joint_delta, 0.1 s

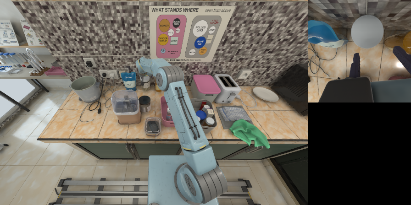R joints -19 53 9 60 -30 46 8, 760 282 1037, 47 11 -88, 24 -97 1, 72. Torso joints 573. Base. Head 0 49. Camera 20 185 1557, 66 0 -75, 0 -100 0

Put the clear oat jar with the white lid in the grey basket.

R501526507475502487489500 B500500500
